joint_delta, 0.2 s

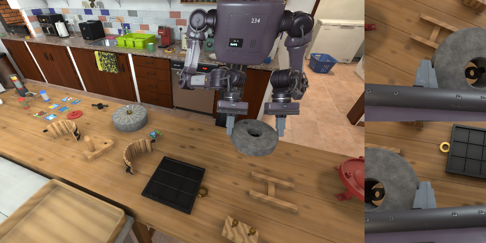R joints 17 9 -38 110 -14 -91 -134, 518 -8 181, 53 4 -85, 13 -99 3, 0. L joints 0 18 -17 126 -16 -94 -131, 485 184 184, 51 14 -85, 21 -98 -3, 0. Torso joints 848. Base. Camera 1057 -54 636, -76 -21 -62, -25 97 -1

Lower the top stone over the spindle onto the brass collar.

R498487491510498510499500 L495486498511498514492500 B498472438
